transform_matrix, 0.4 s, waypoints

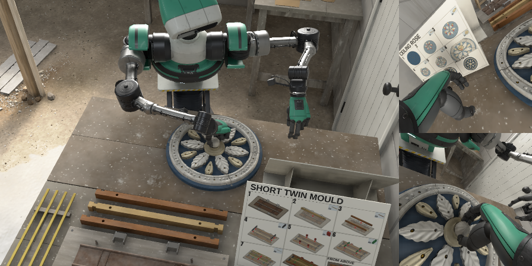R 477 89 67, 1 0 -100, -75 67 0, 30, tips 15 24 124, 24 70 125, 6 69 125, -10 40 64, -21 39 58. L 471 381 112, -1 -1 -100, -100 0 1, 49, tips 15 -14 125, 24 -79 125, 6 -79 125, -10 -40 66, -21 -40 59. Base. Camera 1579 -47 1309, -68 5 -73, 5 100 1
right matrix: -0.665 -0.747 0.005 0.477 -0.747 0.665 0.000 0.089 -0.003 -0.004 -1.000 0.067; gripper: 0.030; thumb: 0.015 0.024 0.124; index: 0.024 0.070 0.125; middle: 0.006 0.069 0.125; ring: -0.010 0.040 0.064; little: -0.021 0.039 0.058
left matrix: -0.002 -1.000 -0.006 0.471 -1.000 0.002 -0.012 0.381 0.012 0.006 -1.000 0.112; gripper: 0.049; thumb: 0.015 -0.014 0.125; index: 0.024 -0.079 0.125; middle: 0.006 -0.079 0.125; ring: -0.010 -0.040 0.066; little: -0.021 -0.040 0.059
base: 0.000 0.000 0.000

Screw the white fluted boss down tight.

right matrix: -0.983 -0.185 0.001 0.477 -0.185 0.983 -0.002 0.088 -0.001 -0.002 -1.000 0.066; gripper: 0.014; thumb: 0.017 0.043 0.119; index: 0.023 0.060 0.123; middle: 0.006 0.058 0.122; ring: -0.010 0.040 0.059; little: -0.020 0.040 0.055
left matrix: -0.002 -1.000 -0.006 0.470 -1.000 0.002 -0.011 0.381 0.011 0.006 -1.000 0.112; gripper: 0.050; thumb: 0.015 -0.015 0.125
